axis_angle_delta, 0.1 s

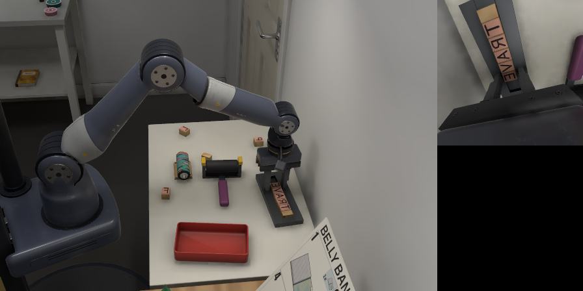R 581 -197 30, -1 0 -100, -96 28 1, 39. Base. Camera -64 -1048 1000, 37 69 -62, 88 -47 1

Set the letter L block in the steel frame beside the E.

position: 0.1 0.0 0.6; rotation: -0.02 0.04 -1.00 0.3
base: 0.0 0.0 0.0
